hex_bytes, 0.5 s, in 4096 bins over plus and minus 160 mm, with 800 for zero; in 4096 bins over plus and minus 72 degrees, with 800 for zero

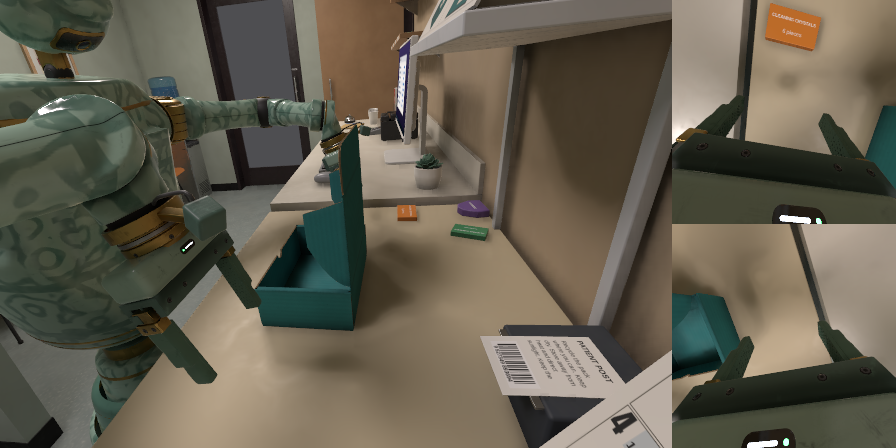R -138 241 272, 31 95 0, -24 8 -97, 90. L 26 288 833, 33 94 -6, -18 0 -98, 105. Base. Camera 364, -4 42 91, 100 9 0

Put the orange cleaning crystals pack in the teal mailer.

7DA8367F87CF82B79F2DD8507E38838087FA7F30BD800800800
